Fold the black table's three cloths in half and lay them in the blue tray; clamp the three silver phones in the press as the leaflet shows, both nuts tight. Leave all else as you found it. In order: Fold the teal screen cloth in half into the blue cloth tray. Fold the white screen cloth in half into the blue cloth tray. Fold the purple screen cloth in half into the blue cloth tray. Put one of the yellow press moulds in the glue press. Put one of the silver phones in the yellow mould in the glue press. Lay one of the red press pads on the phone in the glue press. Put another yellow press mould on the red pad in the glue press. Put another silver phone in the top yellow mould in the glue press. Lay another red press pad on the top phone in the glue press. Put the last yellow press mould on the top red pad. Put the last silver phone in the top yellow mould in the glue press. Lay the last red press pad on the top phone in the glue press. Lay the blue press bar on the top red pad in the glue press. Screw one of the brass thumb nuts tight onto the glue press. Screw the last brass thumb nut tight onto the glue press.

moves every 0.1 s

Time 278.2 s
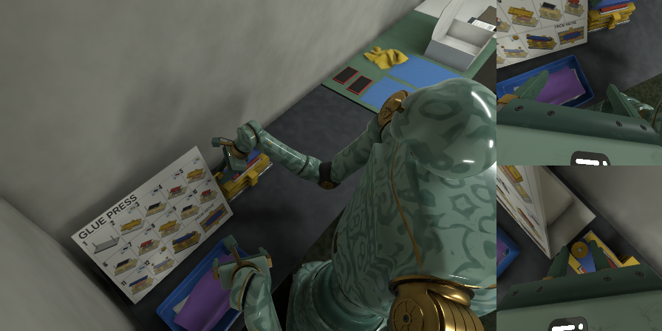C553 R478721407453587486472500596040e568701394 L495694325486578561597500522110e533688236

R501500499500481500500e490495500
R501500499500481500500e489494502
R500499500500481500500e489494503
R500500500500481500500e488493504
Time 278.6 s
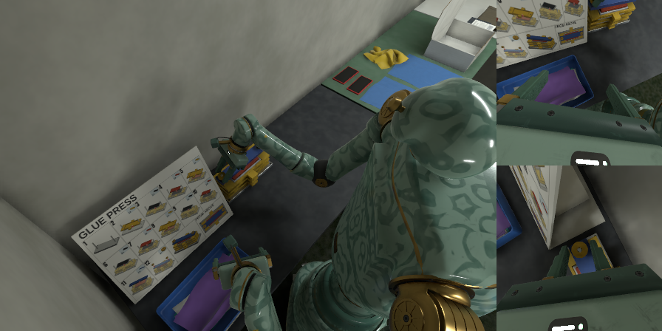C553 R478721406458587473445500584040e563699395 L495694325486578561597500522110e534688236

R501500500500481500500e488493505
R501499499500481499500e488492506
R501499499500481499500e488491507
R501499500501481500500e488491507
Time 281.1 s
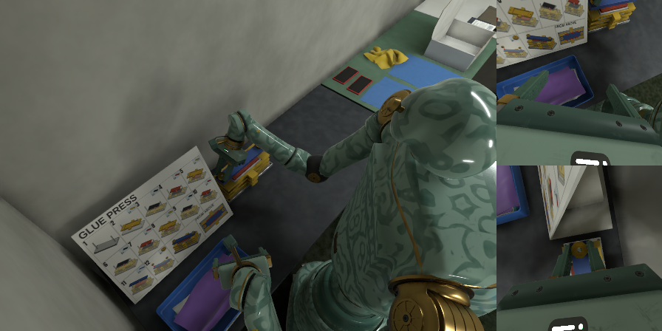C553 R478721406466587464428500569028e559696395 L495694325486578561597500522110e533688236

R500499500500516500500
R500499500500516500500
R500499500500516500500
R500499501500516500500
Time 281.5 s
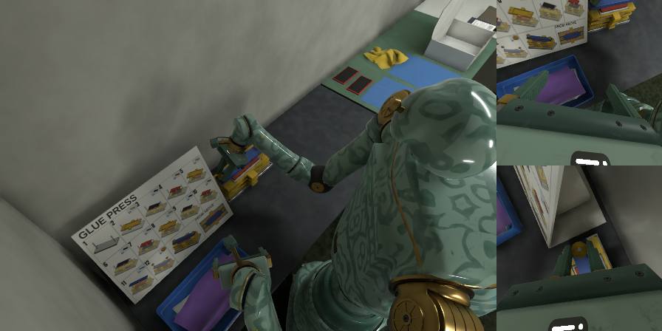C553 R478721406458587474448500585027e560697386 L495694325486578561597500522110e533688236

R500499500500514500500
R500499500500508500500e505502496
R500499500500503500500e508505514
Re510507523
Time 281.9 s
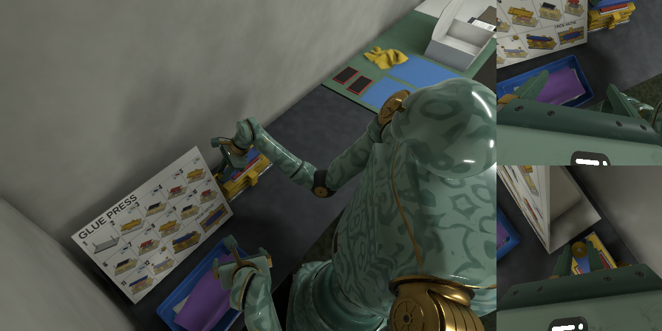C553 R478721407455587480460500592027e562698385 L495694325486578561597500522110e533688236

Re510506525
R501499500500506500500e510505516
R500499500500515500500
R500499500500518500500
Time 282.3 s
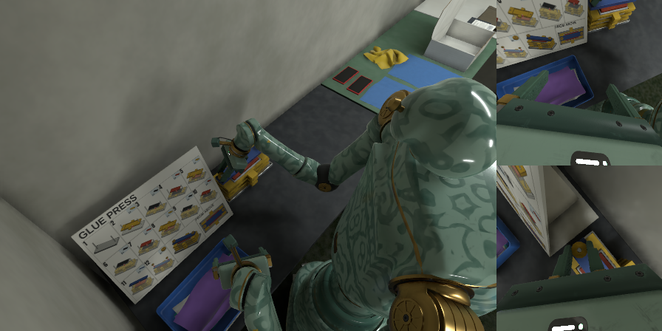C553 R478721407453587485471500596027e566700390 L495694325486578561597500522110e533688236

R500499500500517500500
R501499500500517500500e504501487
R501499500500517500500e505502494
R501499500500516500500e505502497
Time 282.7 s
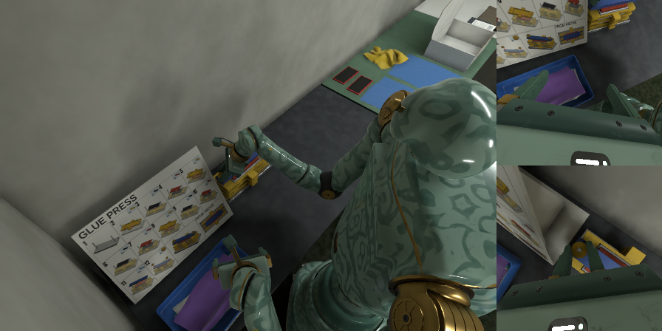C553 R478721407451587499497500600027e567701384 L495694325486578561597500522110e533688236

R501499500500516501500e504502499
R501499500500516501500e503502501
R501499500500516500500e502501501
R501499500500516500500
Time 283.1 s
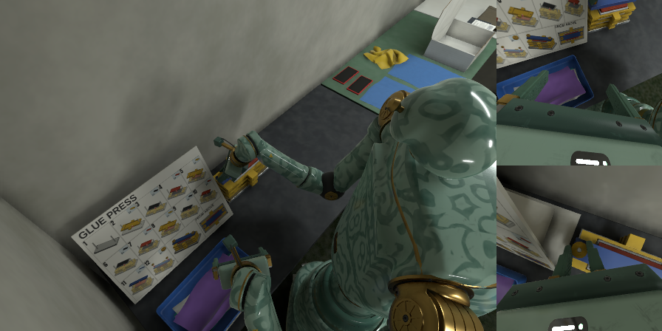C553 R478721407452587511522500598027e569701384 L495694325486578561597500522110e533688236

R501499500500516500500e499499496
R501499500500516500500e499500503
R501499500500516500500
R501499500500517500500e496498498
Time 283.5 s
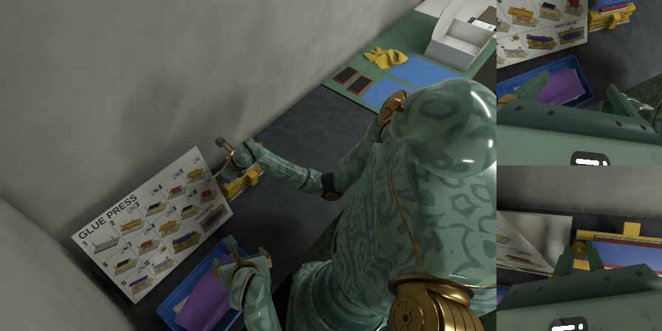C553 R478721408456587523546500589027e568701382 L495694325486578561597500522110e533688236

R501499500500516500500e496498504
R501499500500511500500
Re499500502
R500499499
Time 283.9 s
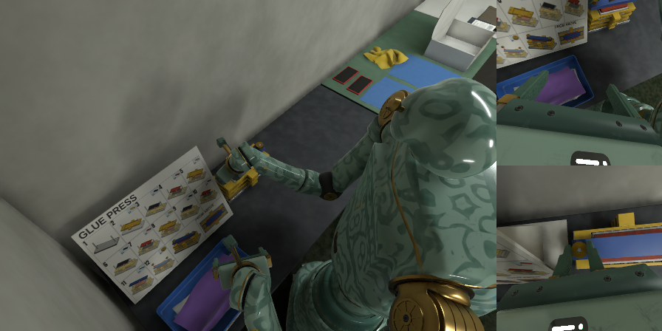C553 R478721408461587530560500580027e566700383 L495694325486578561597500522110e533688236

hold
R500499499500500500513
hold
hold
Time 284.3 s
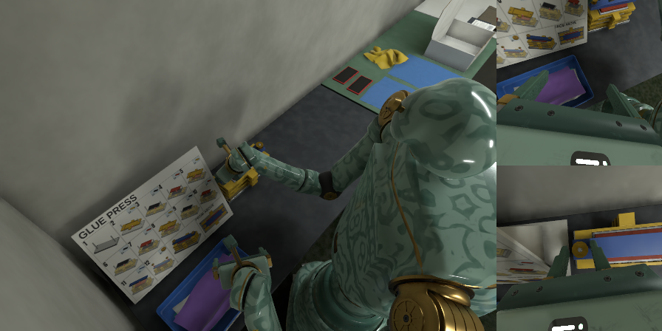C553 R478721407461587530560500580040e566700383 L495694325486578561597500522110e533688236

R501500501500494500500
R501500500500486500500
R500500500500482500500
R500500500500481500500
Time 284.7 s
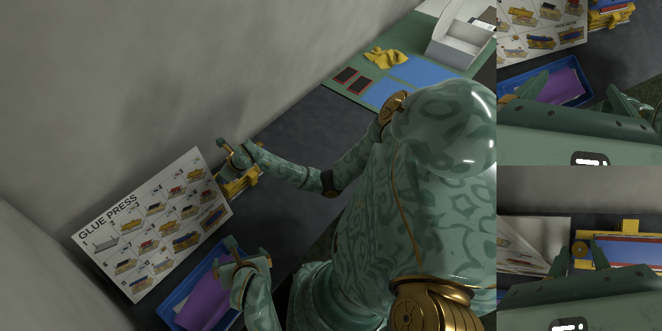C553 R478721407456587522545500589040e568701387 L495694325486578561597500522110e533688236

R500499500500481500500
R500499499500481500500
R500500499500481500500
R501500500499481500500
